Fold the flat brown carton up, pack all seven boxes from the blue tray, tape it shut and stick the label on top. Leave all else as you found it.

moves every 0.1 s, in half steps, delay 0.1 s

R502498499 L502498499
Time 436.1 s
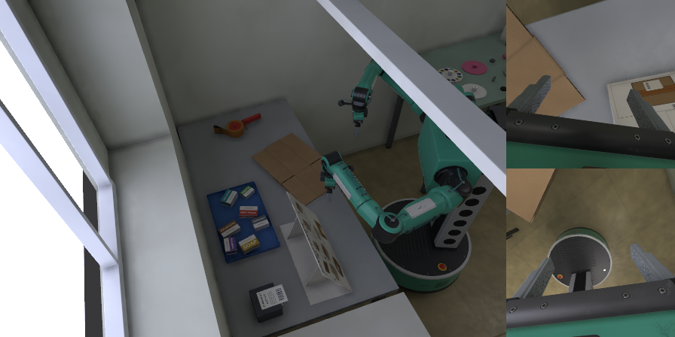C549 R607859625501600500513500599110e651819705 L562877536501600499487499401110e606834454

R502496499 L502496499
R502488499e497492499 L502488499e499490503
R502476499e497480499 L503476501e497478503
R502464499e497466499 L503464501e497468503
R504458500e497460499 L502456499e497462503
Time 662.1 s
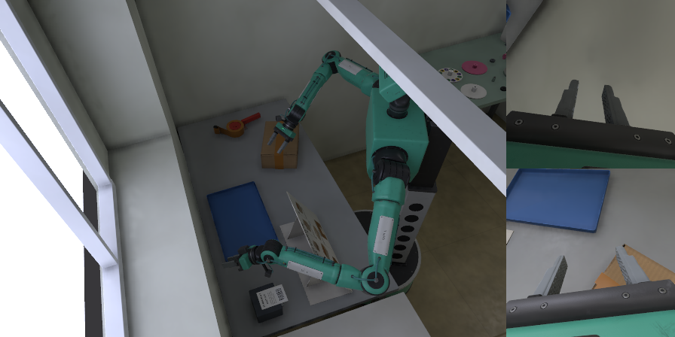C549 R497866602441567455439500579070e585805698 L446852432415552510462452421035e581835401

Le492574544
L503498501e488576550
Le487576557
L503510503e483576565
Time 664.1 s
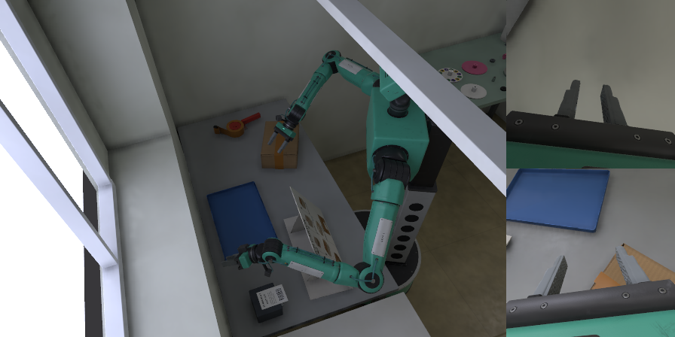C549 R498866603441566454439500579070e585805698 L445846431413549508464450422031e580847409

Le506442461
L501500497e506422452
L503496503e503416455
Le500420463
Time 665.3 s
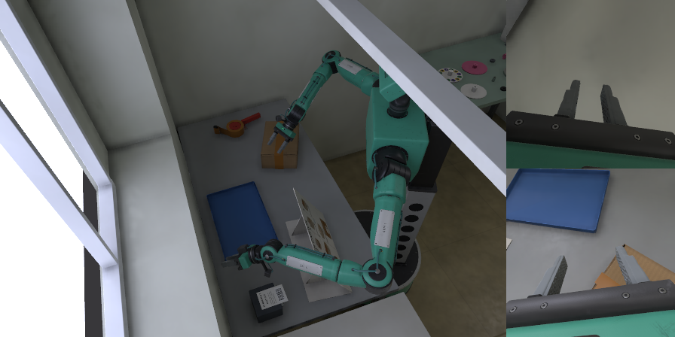C549 R497866602441567455439500579070e585805698 L445847431413549508464450422031e580809393

Le493478499
hold
hold
hold
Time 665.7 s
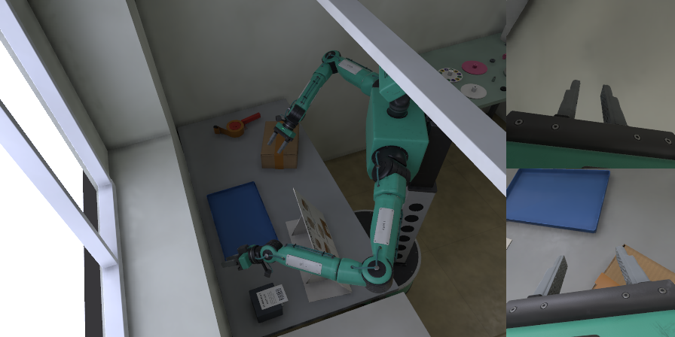C549 R497866602441567455439500579070e585805698 L445847431413549508464450422031e579805393

L503498501
hold
L503498501500502500500
L504498500496504502500
L507500497493510505500
L512504493489518509500
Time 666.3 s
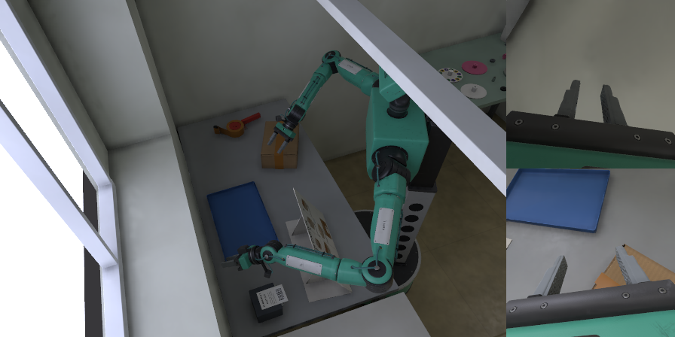C549 R497866602441567455439500579070e585805698 L445847430413549509463448423031e580805392

L520506485483522511500e516472491
L528510478478526515500e521462489
L537508470475530519500
L551512462473530519500
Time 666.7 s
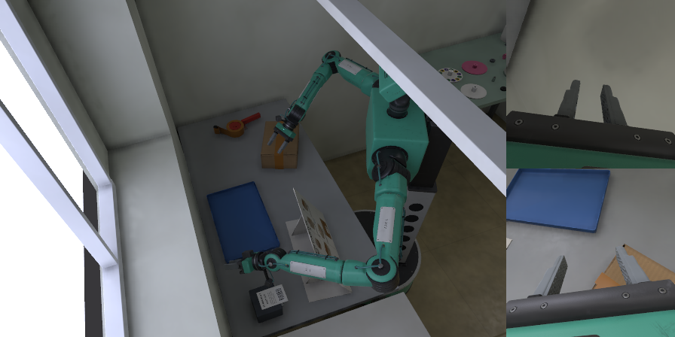C549 R497866602441567455439500579070e585805698 L449849427411542519456435438031e585797390

L563512453474530521500
L576512448475528523500
Re497500497 L585508444476526527500e553468492
L594506440479522528500e557476492
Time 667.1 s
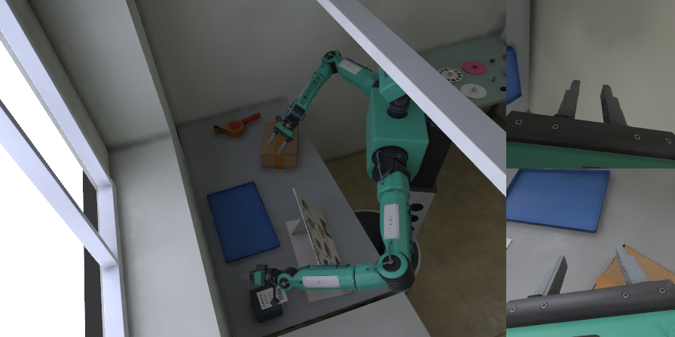C549 R497866602441567455439500579070e585805698 L462852416410533530457419460031e595789388

L598502443481520527500e556480495
L599504447484516524500e550482497
L590502455487512522500e545486499
L577500462489508520500e539494499
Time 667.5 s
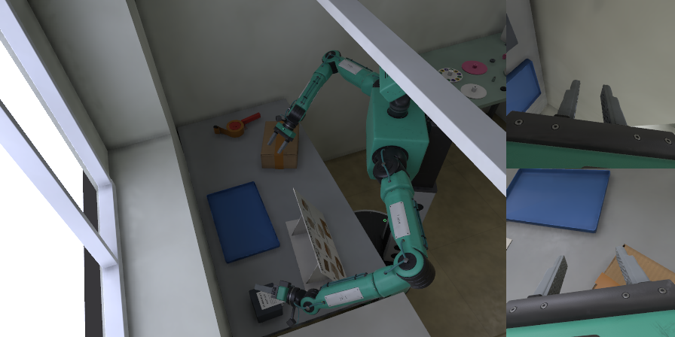C549 R497866602441567455439500579070e585805698 L481852404410520539469408476031e607785387

L560500473492504516500
L543498483496504510500
L523498493498502505500
L508498499
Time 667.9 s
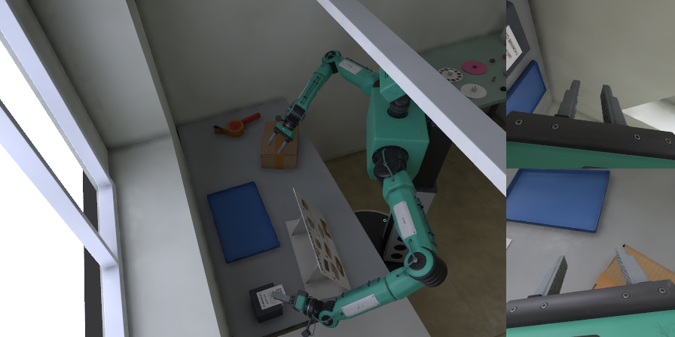C549 R497866602441567455439500579070e585805698 L492852398410513541478404482031e612784387

hold
hold
hold
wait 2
L502496506
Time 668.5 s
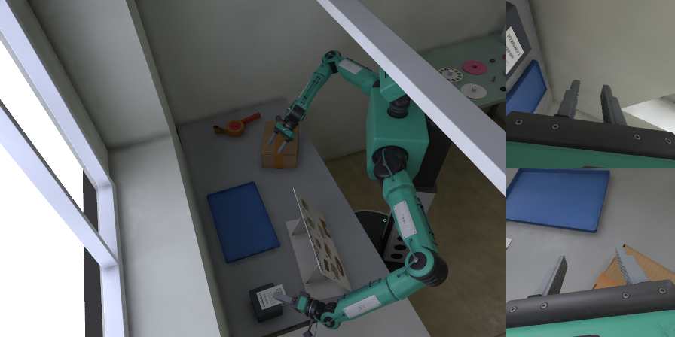C549 R497866602441567455439500579070e585805698 L492853398410512541479404482031e612784387

hold
L502496504
hold
hold
L528522521490502496500
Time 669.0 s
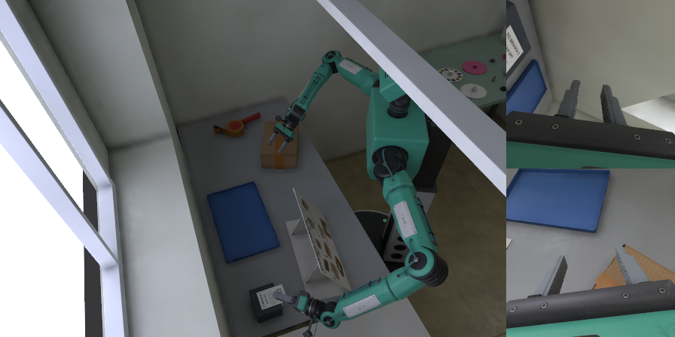C549 R497866602441567455439500579070e585805698 L492852398410512541479404482031e612784387

L553550539480504493500
L561566544477506492500
L555572540477506492500
L549580536477506490500
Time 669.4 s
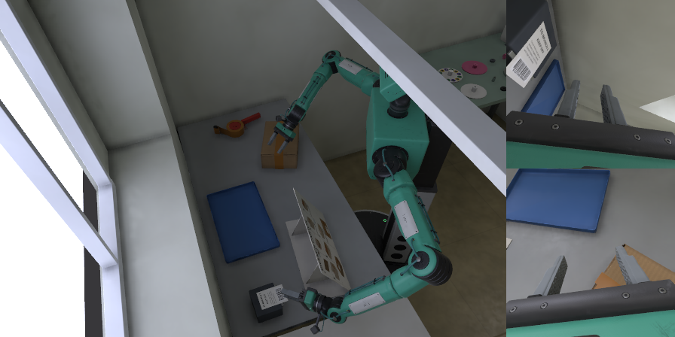C549 R498866602441567455439500579070e585805698 L503865406412523542473404497031e614782388

L545586531477508490500
L537588526477508490500
L530584520477508492500
L519556514
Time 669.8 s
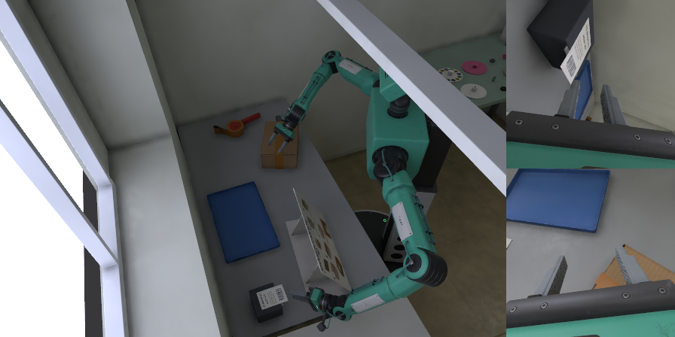C549 R497866602441567455439500579070e585805698 L511883411416536541468407515031e609786387

L509520505495502498500
L503500501
hold
L499500503501500502500
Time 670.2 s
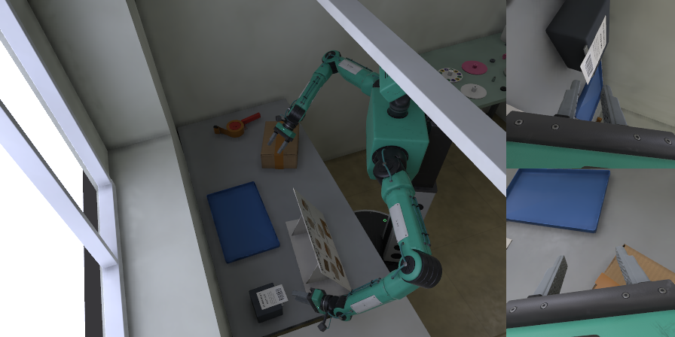C549 R497866602441567455439500579070e585805698 L512886412417537541467407517031e608786387

L487514505509502516500
L474528511515506531500
L463530515515506533500
L460522518512504523500
